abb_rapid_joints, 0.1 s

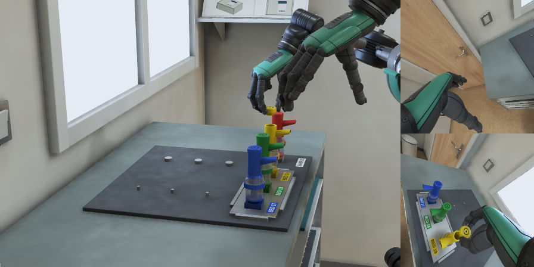R joints 131 91 -103 134 -92 73 -152, 401 -267 193, 0 0 -100, 96 30 0, 23, tips 15 28 124, 24 66 125, 6 66 125, -10 43 56, -22 42 51. L joints 111 69 -59 116 87 -103 46, 422 265 336, -1 0 -100, -100 -3 1, 96, tips 15 12 123, 21 -106 124, 4 -106 125, -13 -107 122, -28 -104 102. Torso joints 262. Base. Camera 678 1174 553, -7 -96 -28, -100 8 -2
T_ROB_R: MoveAbsJ [130.8,90.8,-102.6,133.7,-91.8,73.4,-152.1], vmax, fine, tool0;
T_ROB_R: g_MoveTo 23.1;
T_ROB_R: Set_thumb [15.2,27.8,124.1];
T_ROB_R: Set_index [24.3,65.7,125.2];
T_ROB_R: Set_middle [6.1,66.1,125.1];
T_ROB_R: Set_ring [-10.0,43.0,55.7];
T_ROB_R: Set_little [-21.9,42.0,50.5];
T_ROB_L: MoveAbsJ [110.9,68.7,-59.4,116.3,86.9,-103.4,46.4], vmax, fine, tool0;
T_ROB_L: g_MoveTo 96.0;
T_ROB_L: Set_thumb [15.1,12.0,123.1];
T_ROB_L: Set_index [21.1,-105.7,124.2];
T_ROB_L: Set_middle [4.0,-106.2,125.3];
T_ROB_L: Set_ring [-12.5,-106.9,121.5];
T_ROB_L: Set_little [-28.1,-104.4,102.2];
Set_torso [261.7];
Set_base [0.0,0.0,0.0];

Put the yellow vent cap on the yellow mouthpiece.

T_ROB_R: MoveAbsJ [128.9,92.9,-103.6,135.2,-93.7,71.3,-152.3], vmax, fine, tool0;
T_ROB_R: g_MoveTo 8.1;
T_ROB_R: Set_thumb [18.3,55.4,114.0];
T_ROB_R: Set_index [22.2,52.8,121.3];
T_ROB_R: Set_middle [5.7,53.2,120.0];
T_ROB_R: Set_ring [-10.1,43.3,55.6];
T_ROB_R: Set_little [-21.5,42.0,50.5];
Set_base [-0.1,0.0,0.0];
